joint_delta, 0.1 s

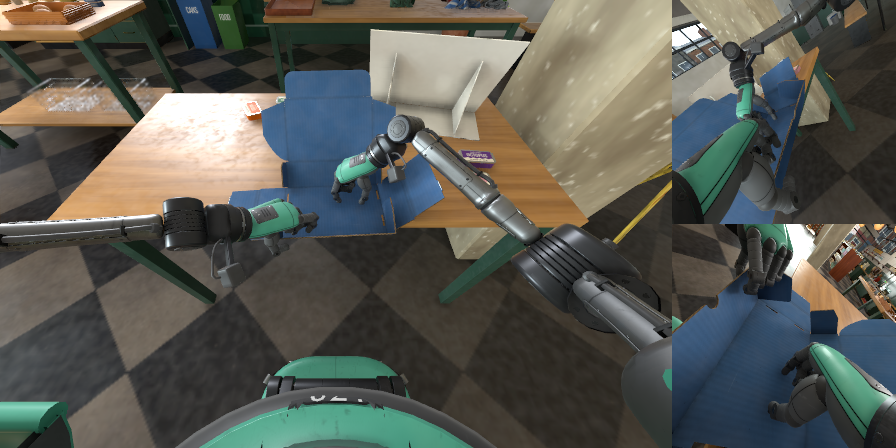R joints 58 24 -49 80 75 -76 -46, 538 -38 819, 0 -3 -100, 11 99 -3, 28, tips 15 17 125, 15 76 126, 6 43 74, -10 40 66, -22 39 59. L joints 100 68 -120 132 43 -19 34, 399 81 841, 15 -22 -97, -54 80 -26, 29, tips 17 -16 107, 16 -77 108, 6 -44 75, -10 -41 66, -22 -39 60. Torso joints 223. Base. Head 0 46. Camera 140 -1 1263, 58 0 -81, 0 -100 0

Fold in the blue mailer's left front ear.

R500491485482486498499508t500500500i500516500m500500500r500500499l500500500 L550472474460583522451499t500500500i500500500m500500501r500500500l501500500 B500500500
